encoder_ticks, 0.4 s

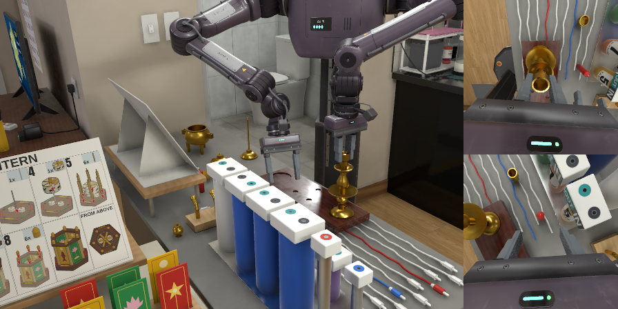R joints 70 43 -112 113 -36 -39 -68, 413 -85 153, 37 21 -91, 50 -87 0, 68. L joints 95 24 -120 113 -62 -6 41, 368 76 217, 0 0 -100, 70 -71 0, 28. Torso joints 878. Base. Camera 1552 199 733, -86 -33 -39, -34 94 -5
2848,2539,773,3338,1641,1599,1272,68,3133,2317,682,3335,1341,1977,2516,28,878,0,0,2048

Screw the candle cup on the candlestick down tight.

2847,2538,773,3336,1642,1600,1271,68,3192,2280,611,3339,1409,2012,1966,0,879,0,0,2048
